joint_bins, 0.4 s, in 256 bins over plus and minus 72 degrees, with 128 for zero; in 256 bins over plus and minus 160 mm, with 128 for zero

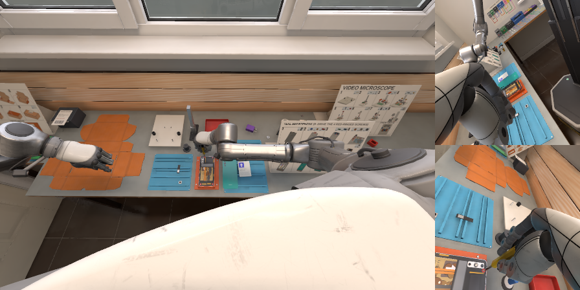R joints 22 37 -63 110 18 -50 26, 504 -71 116, 5 1 -100, 66 75 4, 4, tips 17 38 134, 26 58 135, 8 59 135, -11 38 70. L joints 53 78 -88 96 -38 57 67, 451 300 273, -6 -16 -98, 31 94 -17, 0, tips 23 -48 87, 19 -52 135, 6 -47 80, -11 -44 71. Torso joints 911. Base. Head -18 60. Camera 119 -19 830, 47 -16 -87, -31 -95 0

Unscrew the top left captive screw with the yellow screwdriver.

129 128 127 126 130 131 125 0 128 128 128 128 128 128 128 128 128 128 128 128 128 128 128 128 128 128 128 0 128 128 128 128 128 128 128 128 128 128 128 128 128 128 128 128 128 128
